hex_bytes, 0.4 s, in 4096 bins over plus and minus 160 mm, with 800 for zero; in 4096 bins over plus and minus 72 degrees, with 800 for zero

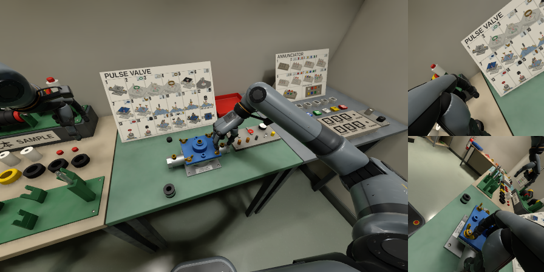R 78 428 384, -2 100 2, -96 -1 -29, 21, tips 17 22 124, 26 75 125, 6 44 75, -13 40 66. L -385 303 340, 1 100 0, 39 0 -92, 46, tips 17 -4 124, 27 -89 125, 6 -44 75, -13 -40 66. Base. Head -8 45. Camera 533, 0 71 70, 100 -1 0

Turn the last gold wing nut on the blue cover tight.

7E082580C800800800F128008008008007F87F38008008008008008008318417D08087FA800847800800800800800800800800800800800800800800801800800
